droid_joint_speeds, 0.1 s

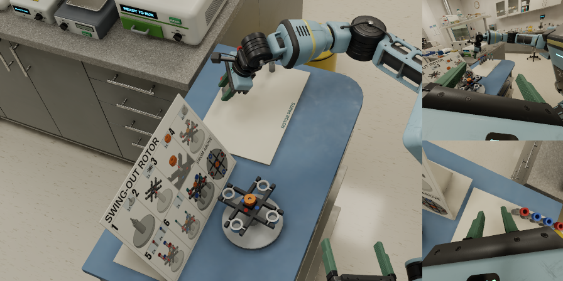R joints 121 55 -85 71 -105 75 7, 670 -477 1070, 48 -13 -87, 12 -97 21, 36. L joints 70 38 -13 120 115 -65 135, 425 116 1226, 6 -100 -7, -93 -3 -37, 110. Torso joints 429. Base. Camera 616 591 2296, 7 -59 -81, -99 4 -11

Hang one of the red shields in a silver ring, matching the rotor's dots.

[0.40, 0.04, -0.50, -0.32, 0.27, -0.17, 0.47, 0.67, 0.13, 0.00, 0.00, 0.01, 0.01, 0.00, 0.08, 0.00, -0.026, 0.000, 0.000, 0.00]
